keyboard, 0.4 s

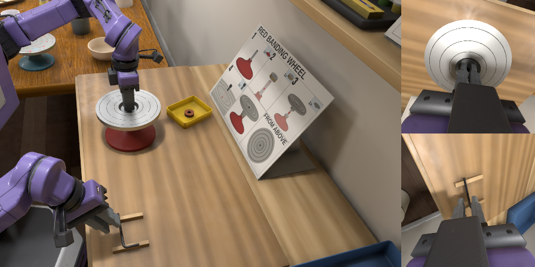R -143 665 432, 48 87 15, 83 -50 26, 17. L -152 603 777, 0 100 0, -32 0 95, 8. Camera 1551, 6 67 74, 100 -8 0

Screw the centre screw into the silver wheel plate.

L> e48 x8
